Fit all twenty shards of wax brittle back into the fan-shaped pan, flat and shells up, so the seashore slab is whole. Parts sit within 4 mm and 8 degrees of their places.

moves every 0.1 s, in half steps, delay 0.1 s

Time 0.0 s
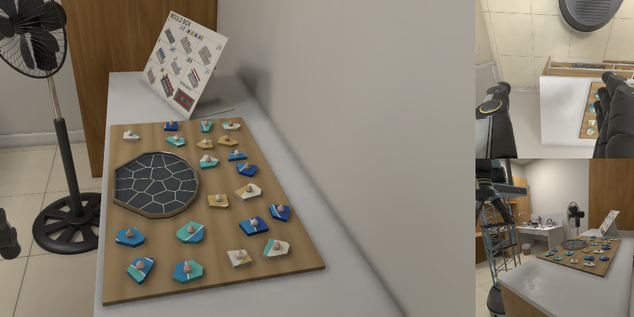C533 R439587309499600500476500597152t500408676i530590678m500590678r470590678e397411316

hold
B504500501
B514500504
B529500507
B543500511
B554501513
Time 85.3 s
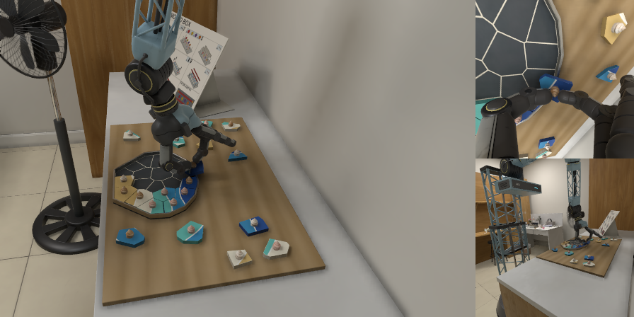C533 R481643463532594513572468562008t500484658i530614666m500515660r470615666e477471415

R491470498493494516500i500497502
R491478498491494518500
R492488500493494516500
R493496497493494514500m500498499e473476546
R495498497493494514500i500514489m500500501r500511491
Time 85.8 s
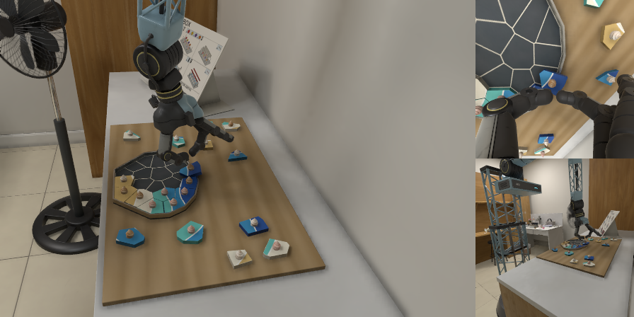C533 R479637462520597509571479567004t500485657i530611668m500512659r470614666e472460422

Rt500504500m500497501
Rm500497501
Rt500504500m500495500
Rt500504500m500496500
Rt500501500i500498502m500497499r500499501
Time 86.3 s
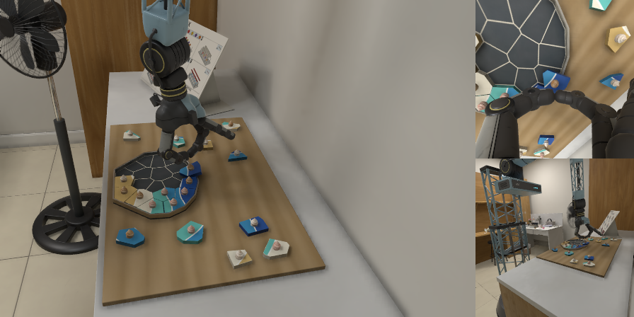C533 R478637462515599507571484569000t500488658i530624657m500509660r470625657e468457429

Rt500501499i500494505m500497498r500496503
R500500498500500498500t500499499i500495504m500499498r500497503
R500500498501500496500t500495500i500499500m500504499r500499500
R498502498501500494500t500491501i500504496m500509500r500503498
R498502500502500489500t500491501i500505496m500510500r500503497
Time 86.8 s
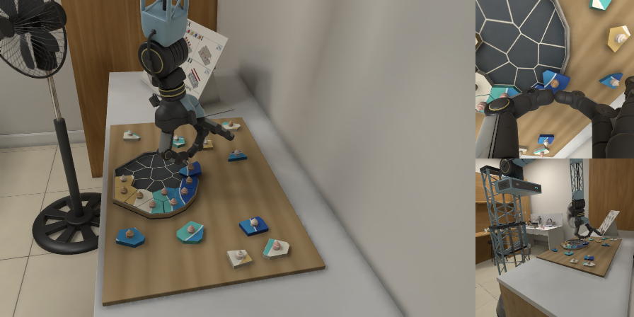C533 R478637462517598507570482569001t500486658i530620661m500510659r470622659e468457428

R496502501504498487500t500494500i500504497
R496502503504498487500
R498502500502500489500e516520476
R498502502501500494500
R500500500501500496500
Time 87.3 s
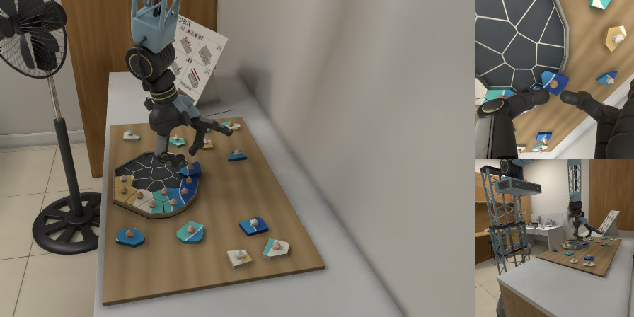C533 R478638462527596509568475569017t500479658i530625657m500519660r470625657e473462422

R500500500
hold
hold
R502510500502498500500
R506520499
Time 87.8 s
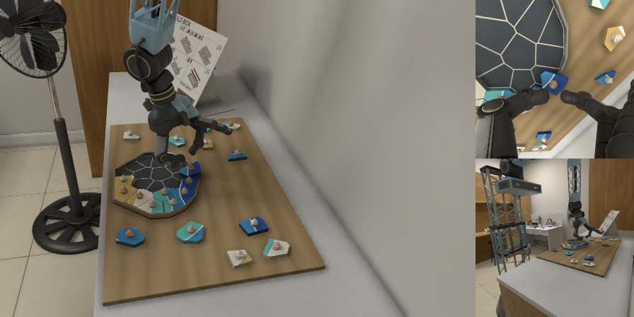C533 R478638463528596509568474569017t500479658i530625657m500519660r470625657e473463420

R508528498502498502500
R508528500502498502500t500503500m500499500
R508524500t500506500m500496500
R506518501
R504510501m500496500
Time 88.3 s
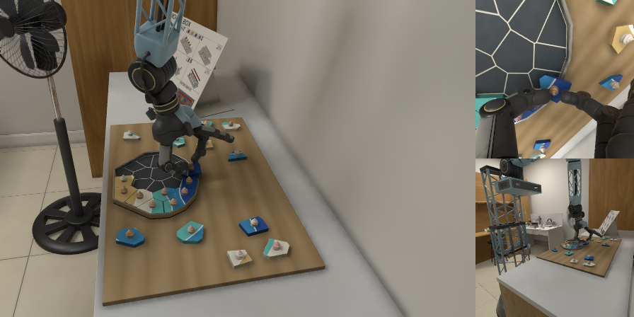C533 R480644463527596511567473569012t500482658i530625657m500517660r470625657e475469419

R500504500t500503500m500495500
Rt500499500m500499500
Rt500500499i500495504m500498499r500496504
Ri500493506r500494505
Rt500502499i500493506m500497499r500493506
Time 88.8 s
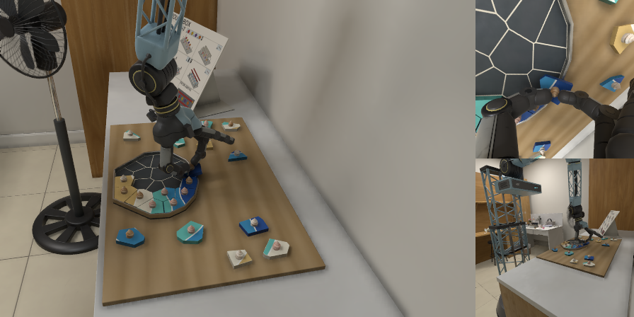C533 R480645463527596511567473569008t500483658i530623659m500515660r470623658e475470419

Ri500492506r500493506
Ri500493505r500492506
R500498500r500495504
Ri500496503r500499501
R500498500r500499501
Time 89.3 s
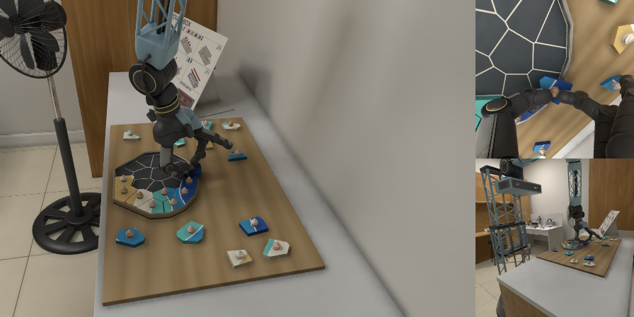C533 R480645463527596511567473569008t500484658i530613666m500515660r470613666e476470419

R500498500r500500499
R498496498r500502498
R498494498r500501499
R498492498r500497502
hold
hold
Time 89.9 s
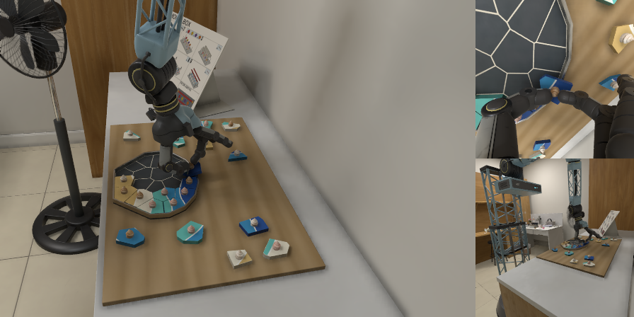C533 R479644462527596511567473569008t500484658i530611668m500515660r470614666e475469419

hold
R500496500
R500490500
R500482500
R500478500
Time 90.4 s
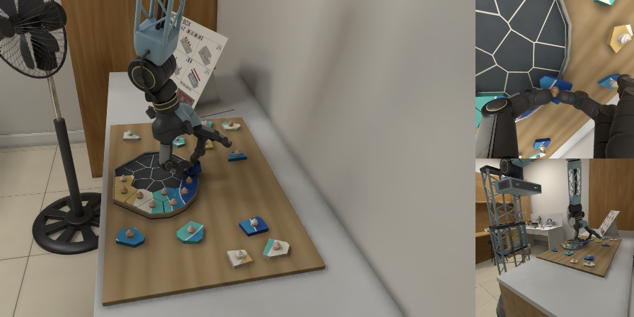C533 R479643463527596511567473569008t500484658i530611668m500515660r470611668e475468419

R498474498497498507500
R495474497495496513500e477452527
R494482499493496516500e473460538
R494492499493496514500e475474540
R494498499495496513500e473480546
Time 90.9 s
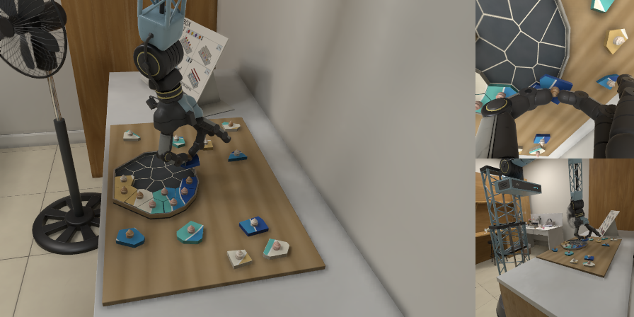C533 R478637462519598509567480572008t500484658i530611668m500515660r470611668e471460423

R495498497494496511500
R494496499494496511500
R494498499494496511500
R496496501494496511500
R496500499494496511500e415500615
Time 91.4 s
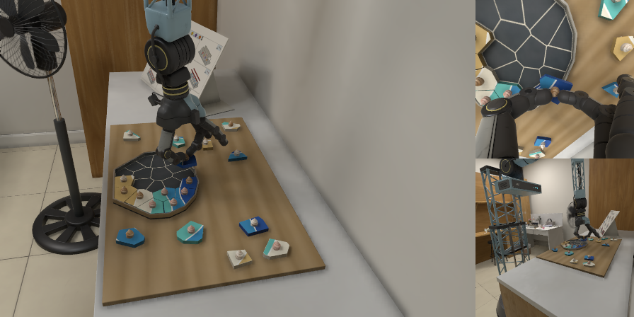C533 R476637462509599505566490575008t500484658i530611668m500515660r470611668e462455438

R496500501494496511500e412512612
R497506496494496509500e423524595
R500512500495496505500
R498522500496498503500e486526523
R500526498e510524498
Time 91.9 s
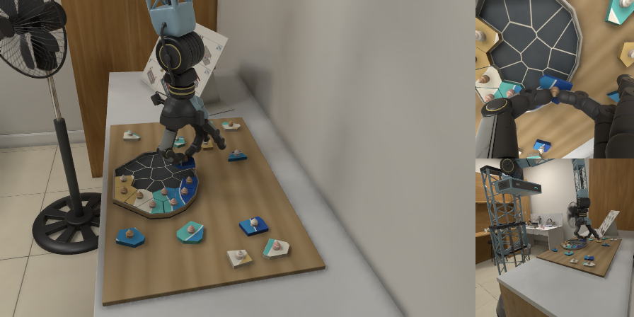C533 R475639462501600501563499577008t500484658i530611668m500515660r470611668e444458462

R502520498e513518493
Re507510496
R498502502e504502497
Re500500500
hold
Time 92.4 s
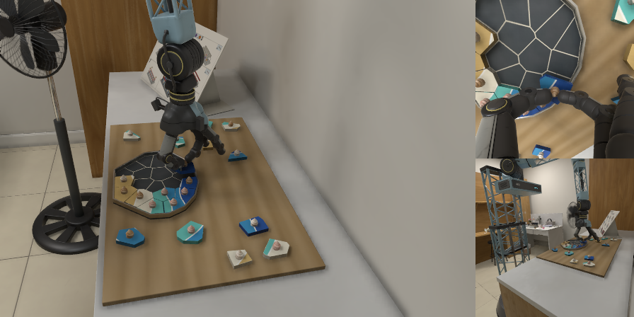C533 R475642462500600501563499577008t500484658i530611668m500515660r470611668e445462462

hold
R500502500
R500506500
R500510500
R498510502502500500500
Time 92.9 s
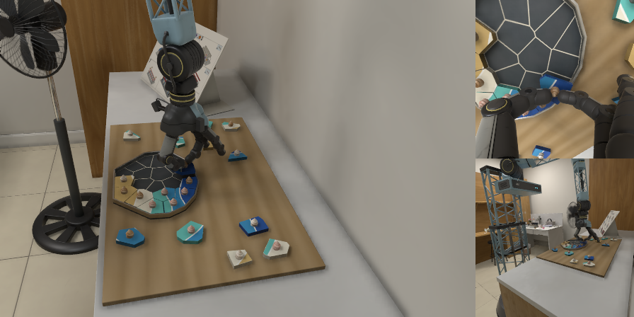C533 R475643462500600501563499577008t500484658i530611668m500515660r470611668e445462462

R498510500
R500510498
R500510500
R502510502
R502510500
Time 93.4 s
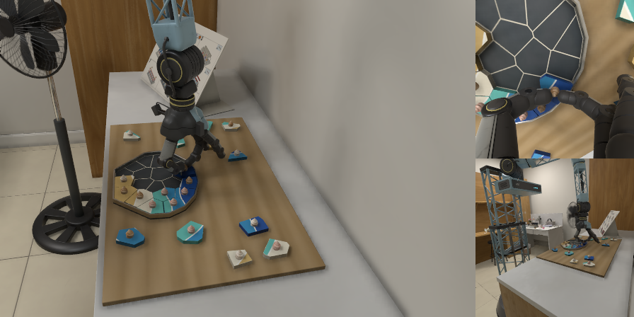C533 R475646462501600501563499577008t500484658i530611668m500515660r470611668e448464460

R502510498
R502506500
hold
hold
hold
Rt500501499m500498499
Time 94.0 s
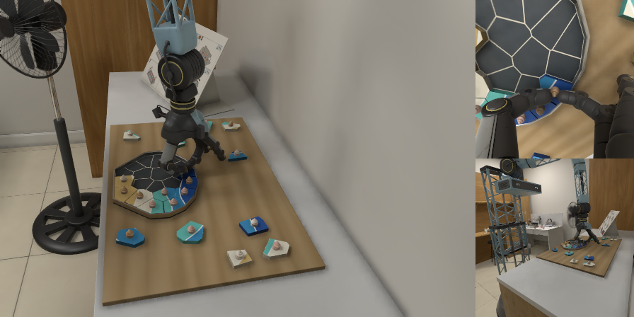C533 R476647462501600501563499577008t500484658i530611668m500515660r470611668e448466460

Rt500501500m500499500
Rt500499500m500501500
hold
Rt500498500m500502500
hold
Rt500498500i500505497m500502500r500505497
R500498500t500497500i500509493m500503500r500509493
R500494500t500497500i500510492r500510492
R500486500i500505496r500508493
R500478500i500508493r500506495
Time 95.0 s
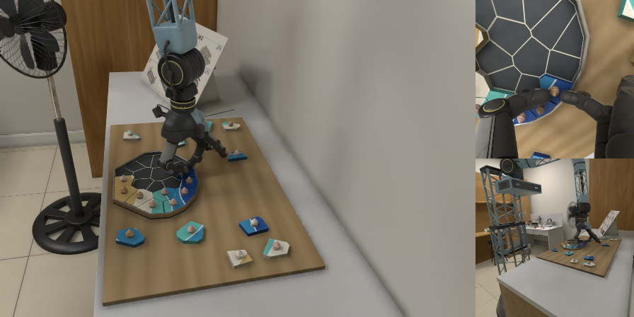C533 R476647462501600501563498577016t500480658i530617664m500519660r470619661e448466460

R501470506i500508493r500504497e473478520
R503470514500496502500i500505496e463482530
R508474537500492502500i500505496e455492540
R515482556498488500500i500502498
R524492581498484500500
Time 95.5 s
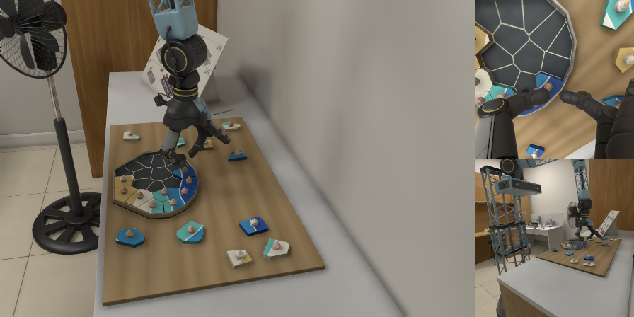C533 R477640467500600502561499579017t500479658i530624657m500519660r470625657e442461464

R528498598500482500500i500501499
R530500606500480498500
R529500602500480498500i500503497
R524504591500482500500e460546535
R522506577502486500500e476538521
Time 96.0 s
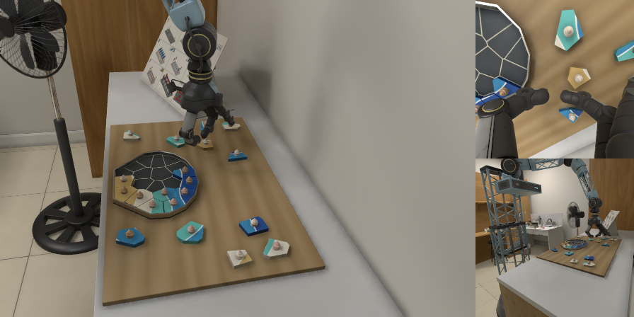C533 R484639491500600500547500588017t500479658i530623659m500519660r470625657e427470478

R515508552502490500500i500503497e486530513
R511506533502494498500
R505504513502496498500
hold
hold
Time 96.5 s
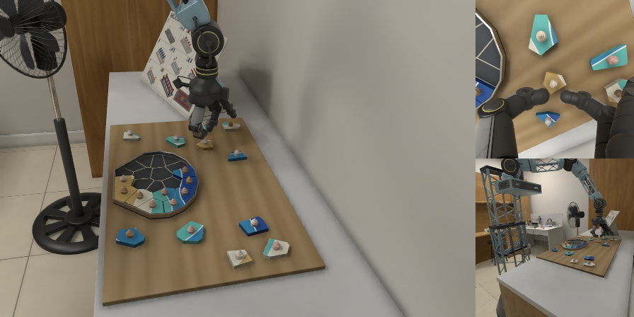C533 R486641502500600501540499592017t500479658i530622659m500519660r470625657e423478482

R500500498
R498502500
R498510500
R500520500500500502500
R500528498
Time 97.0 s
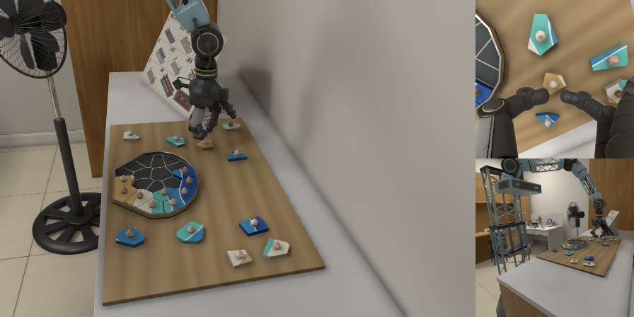C533 R486642502500600501540499592017t500479658i530622659m500519660r470625657e423478482

R500530498t500502500i500503498m500498500
R498524500t500505500m500495500
R500516500m500495500
R500510498t500504500m500495500
Rt500504500m500495500
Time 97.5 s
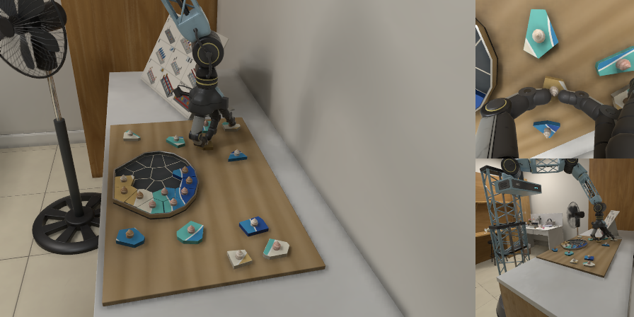C533 R486648502499600501540499592009t500483658i530624657m500515660r470625657e425483481

Rt500499500m500499500
Rt500500499i500497502m500497498r500498501
R500500500i500494505r500496504
Rt500502498i500494505m500496498r500495504
R500498500i500495504r500492506
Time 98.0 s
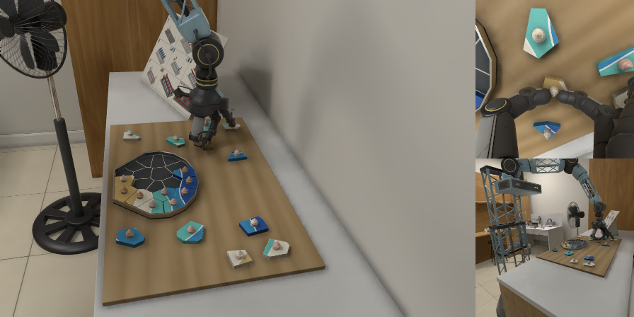C533 R486648502499600501540499592008t500482658i530621660m500514660r470622659e425484481

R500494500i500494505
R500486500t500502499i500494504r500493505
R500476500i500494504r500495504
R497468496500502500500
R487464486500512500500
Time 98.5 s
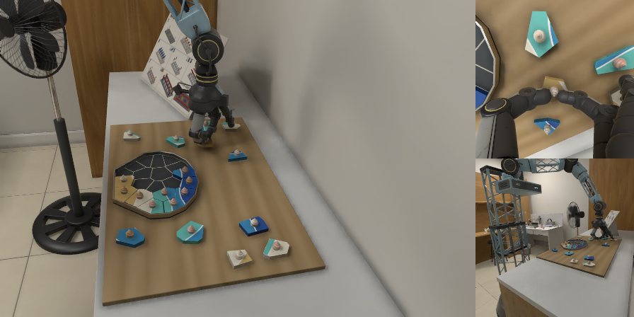C533 R486645502499600501540499591008t500483658i530612666m500514660r470612667e425481481

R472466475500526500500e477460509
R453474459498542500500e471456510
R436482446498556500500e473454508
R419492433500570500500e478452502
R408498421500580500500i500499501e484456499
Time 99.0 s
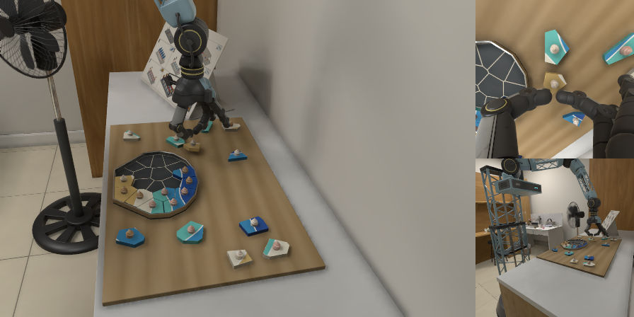C533 R475638493500600501568499573004t500484657i530611667m500511659r470611668e420470482

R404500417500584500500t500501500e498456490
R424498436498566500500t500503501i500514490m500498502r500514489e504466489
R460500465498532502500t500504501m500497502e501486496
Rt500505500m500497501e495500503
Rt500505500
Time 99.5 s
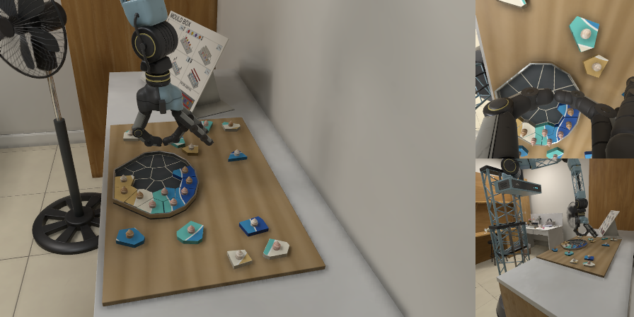C533 R459638478501600501596499529000t500487658i530623659m500509661r470623659e420460480

Rt500501499i500500499m500497498r500500499
Rt500501499i500497503m500496498r500497503
R504500501500496500500
R513502512500486500500t500497499i500499501m500501499r500499501
R528502525500470500500t500493500i500501499m500508500r500501499
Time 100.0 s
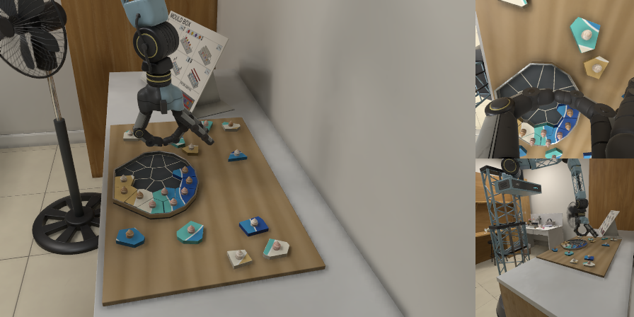C533 R459638478500600501595500532000t500488658i530623659m500508660r470622659e420461480

R547504540500450500500t500491500i500503497m500511500r500503497
R559504551500438500500i500505496e500532508
R564508554500434500500t500496500e500536508
R555508548500440500500i500503497
R542508534500456498500i500501499
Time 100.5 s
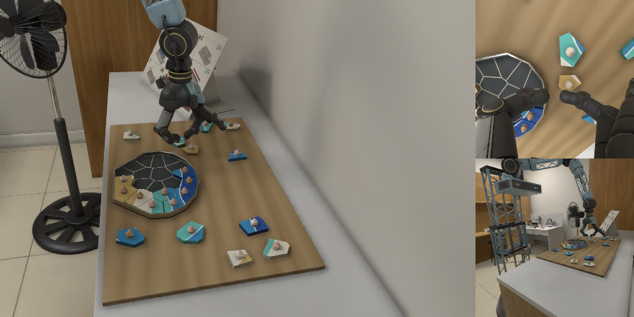C533 R472640490500600500570500572016t500479658i530624657m500518660r470625657e419467482

R525506522502474498500
hold
R502500502502498500500
hold
R500500500500500500500
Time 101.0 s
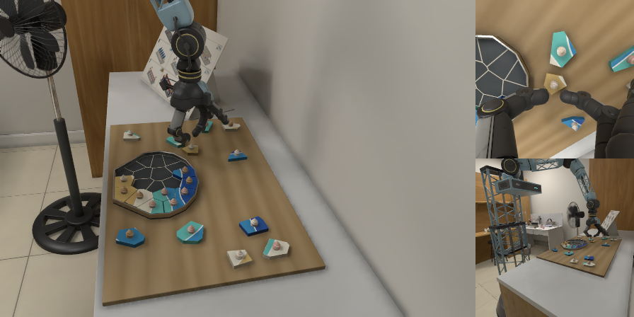C533 R476641493500600501557499582017t500479658i530625657m500519660r470625657e421471482

R500500500
hold
R500504498
R502512500
R502522500
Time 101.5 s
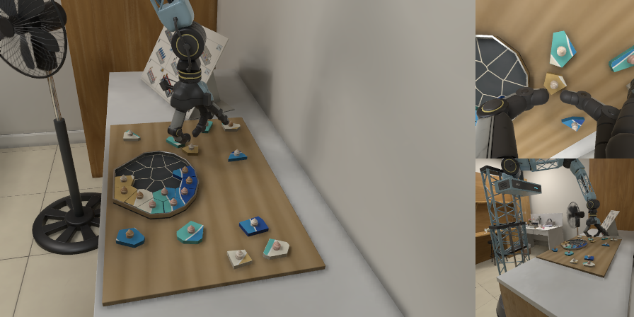C533 R476641493500600501557499582017t500479658i530625657m500519660r470625657e421471482

R502528500
R502528500t500503500m500497500
R502522500t500505500m500495500
R500516500t500505500m500495500
Rt500504500m500495500
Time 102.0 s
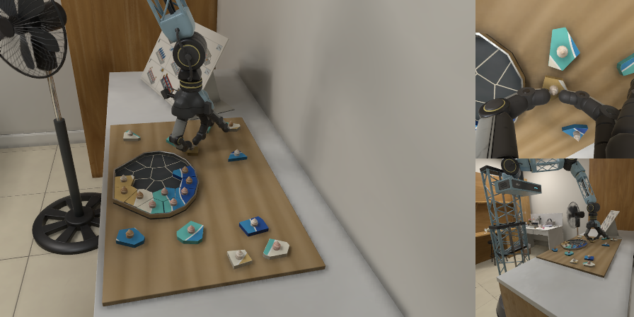C533 R477648493500600501557500582011t500481658i530625657m500516660r470625657e423477482

Rt500504500m500495500
Rt500499500i500499501m500498499r500499501
Rt500500499i500495504m500497498r500494505
Rt500500498i500494506m500497497r500493506
R500500498t500503498i500493506m500496498r500492506
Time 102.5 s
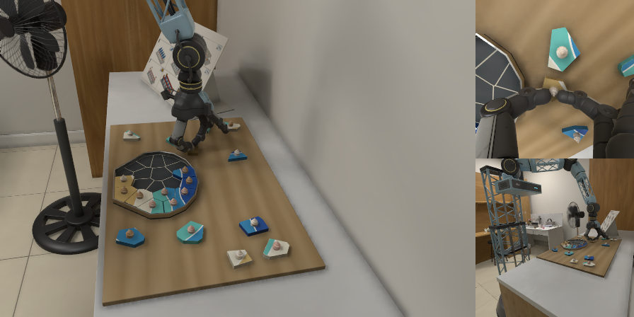C533 R477648494500600501557499582008t500482658i530622659m500513660r470622659e423477482

Ri500492506r500493506
Rt500503499i500494504r500493505
Ri500496503
Ri500497502
hold
hold
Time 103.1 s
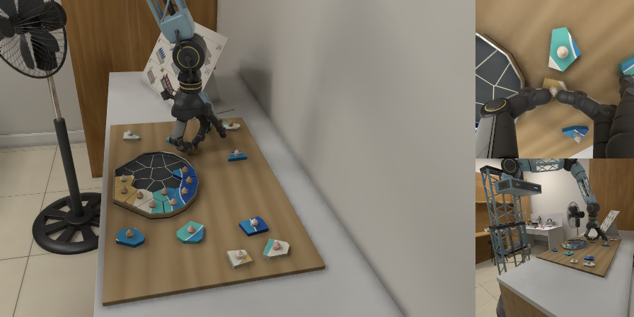C533 R477648493500600501557499582008t500482658i530612667m500513660r470611667e423477482

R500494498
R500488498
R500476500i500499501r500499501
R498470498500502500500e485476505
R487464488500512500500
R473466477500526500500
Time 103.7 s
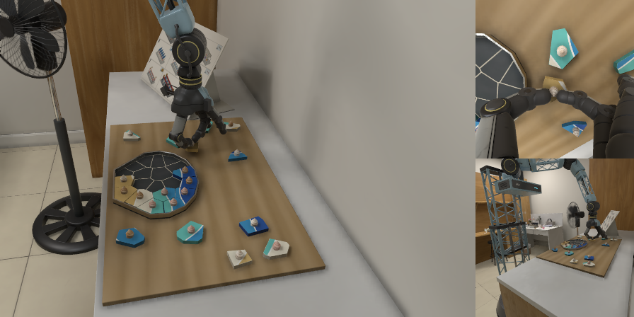C533 R476644493500600501557499582008t500482658i530611668m500513660r470611668e422474482

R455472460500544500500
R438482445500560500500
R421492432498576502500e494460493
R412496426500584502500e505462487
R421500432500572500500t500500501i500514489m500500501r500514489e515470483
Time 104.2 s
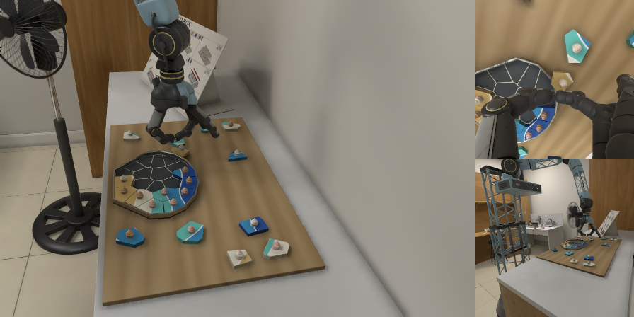C533 R464638483501600501586499551002t500484657i530610668m500510659r470610668e420462480

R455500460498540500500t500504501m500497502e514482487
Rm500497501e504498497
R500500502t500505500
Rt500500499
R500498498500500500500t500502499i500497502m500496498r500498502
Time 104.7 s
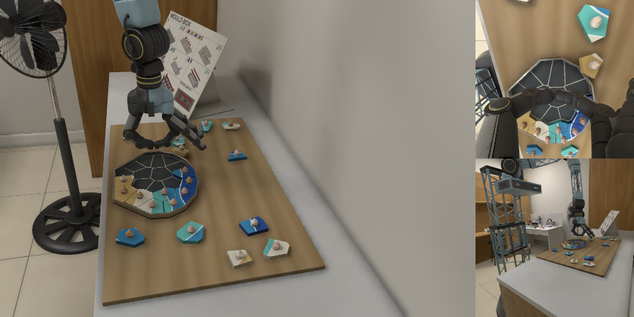C533 R454638474500600500598500520000t500487658i530624658m500508660r470624658e423458477

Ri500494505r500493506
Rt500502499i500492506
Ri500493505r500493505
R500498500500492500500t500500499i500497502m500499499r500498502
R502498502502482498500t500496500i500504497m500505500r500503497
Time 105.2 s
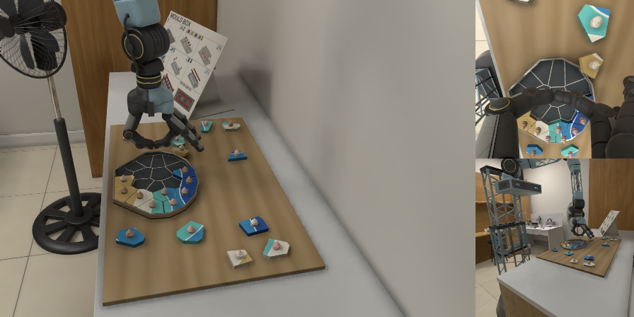C533 R454638474500600500598500520000t500487658i530616663m500507660r470617663e423458478

R505498503502468498500t500492501i500508494m500510500r500508494
R507498505502456498500t500492500i500508494m500511500e532490475
R507498507504450497500i500505496r500505496e518494486
R507498507504448497500r500505496
R509498506504446499500
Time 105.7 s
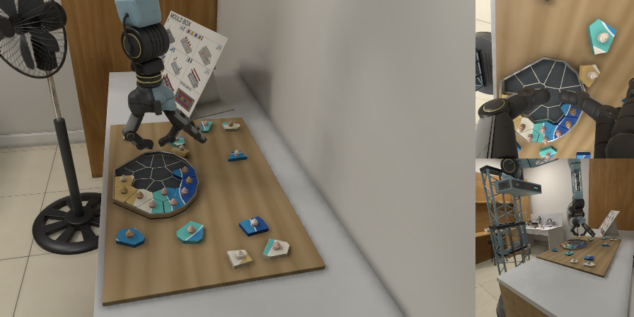C533 R455638475503600503588497547014t500480658i530624658m500518660r470621660e428456473

R509498506506446499500e482508514
R510500508506442499500r500502498e477512519
R512500510508430498500
R515500511508418498500
R519500513510412500500
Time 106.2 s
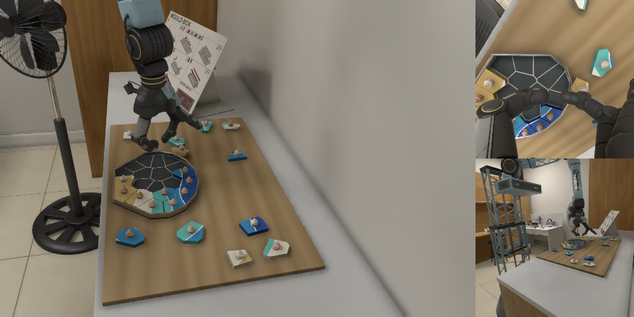C533 R458637477501600509553491585017t500479658i530624657m500519660r470623659e424458477

R519500514511408502500r500503497
R519500513509408504500
R519502514507408507500
R520500516508408509500e516526497
R520500516508408509500e509530502
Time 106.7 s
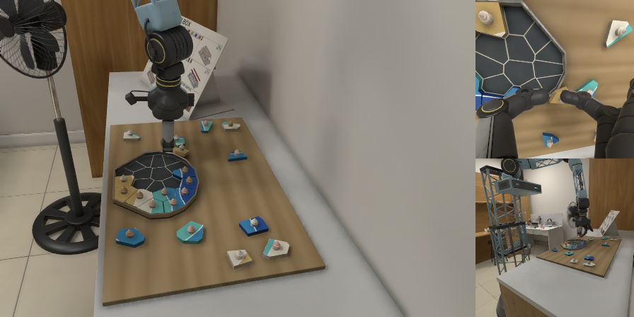C533 R462637481490598514476483596017t500478658i530624657m500519660r470622659e426463477

R519500514506410509500e505534505
R518502517504410509500e500536508
R518502519502410510500e496542511
R517502521500410510500e489542515
R517500521498410511500e487542515
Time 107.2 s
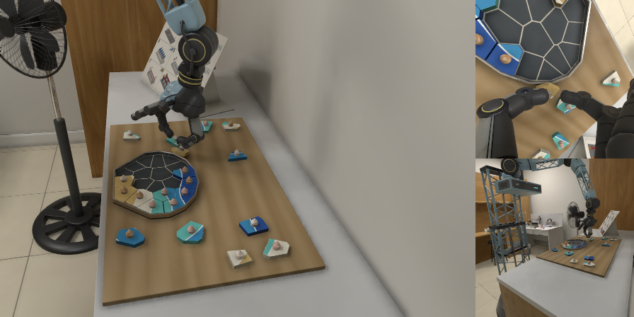C533 R466637485473596504415475547017t500478658i530624657m500519660r470622659e427471479

R514500520498414509500e485538515
R511500516496426509500e508522498
R509502513495438507500e533502479
R510502510497444505500e543494471
R509504513497444505500e545498469
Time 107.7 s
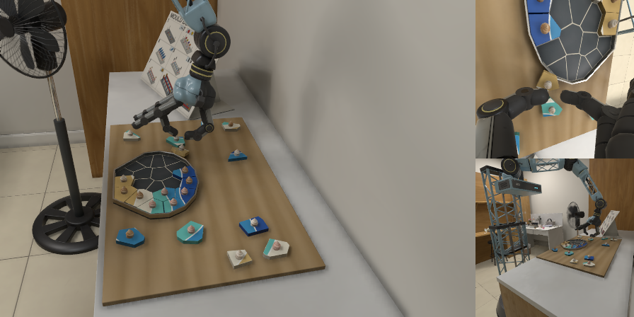C533 R469637488471594481407467482017t500478658i530624657m500519660r470622659e428478479

R507506515496444503500e540506474
R507508513496454503500e527508480
R504510507496470501500e518512488
R502506502498486500500
hold
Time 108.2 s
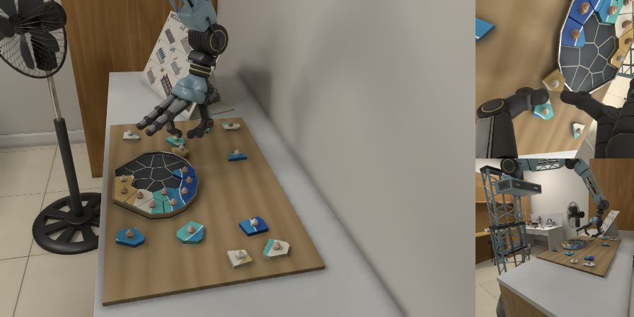C533 R472639491479592467424464447017t500478658i530624657m500519660r470622659e436479473

hold
hold
R495508495502498502500
R492516489505498503500
R491524486507498503500
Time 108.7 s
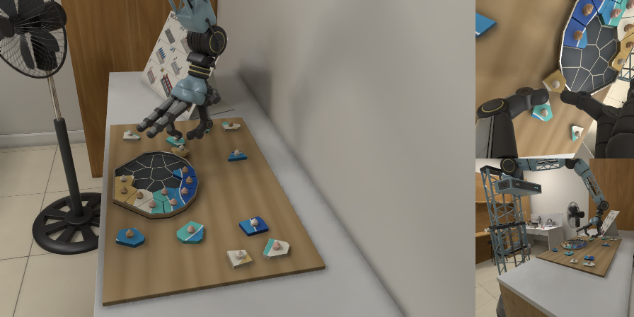C533 R471640490479592468425464444017t500478658i530624657m500519660r470622659e437480472

R493524485t500502500m500498500r500502498
R492522489502500502500t500505500m500495500e523510481
R495516495e521508482
R500508498t500504500m500495500r500503497
Rt500504500m500495500
